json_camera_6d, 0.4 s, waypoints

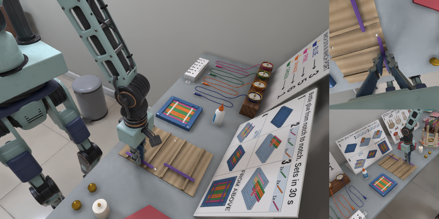R -85 159 659, -4 72 69, -51 58 -63, 10. Base. Camera 606, 3 -72 -69
{"arm": {"position": [-0.085, 0.159, 0.659], "rotation": [0.856, 0.379, -0.350, -0.515, 0.579, -0.632], "gripper": 0.010}, "base": [0.000, 0.000, 0.000]}

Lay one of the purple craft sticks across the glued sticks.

{"arm": {"position": [-0.085, 0.154, 0.655], "rotation": [0.856, 0.380, -0.352, -0.516, 0.577, -0.632], "gripper": 0.007}, "base": [0.000, 0.000, 0.000]}
